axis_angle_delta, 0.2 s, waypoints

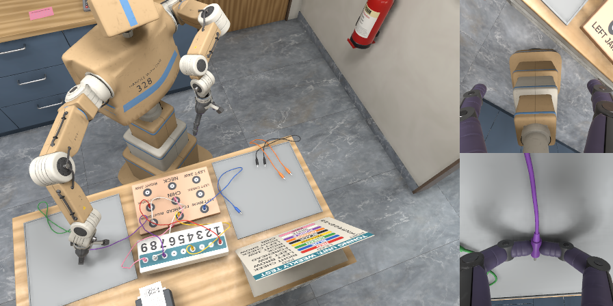R 200 -679 6, -27 -18 -95, 56 -83 0, 6, tips 0 -12 128, 0 10 129. L 347 -18 187, 0 0 -100, 0 -100 0, 126, tips 0 75 146, 0 -74 147. Base. Camera 786 -650 1310, -21 43 -88, 87 50 3

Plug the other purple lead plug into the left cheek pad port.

right position: 0.1 -0.1 3.3; rotation: 0.03 -1.00 0.08 3.3; gripper: 0.0; thumb: 0.0 1.1 -0.7; index: 0.0 -1.9 -1.2
left position: 0.0 0.0 0.0
base: 0.0 0.0 0.0
